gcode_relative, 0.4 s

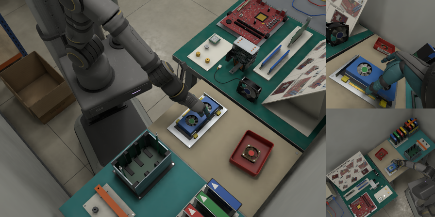R 405 249 73, -8 29 -95, 96 27 0, 56, tips 12 -8 104, 13 86 105, 6 36 59. Base. Camera 774 -67 924, -44 22 -87, 49 87 -3

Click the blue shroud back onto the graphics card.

G91 G1 X-18.2 Y-13.8 Z52.3 A0.2 B0.3 C-0.2 S55.9
M100 (thumb) -0.1 1.1 0.1
M100 (middle) 0.0 0.1 1.2
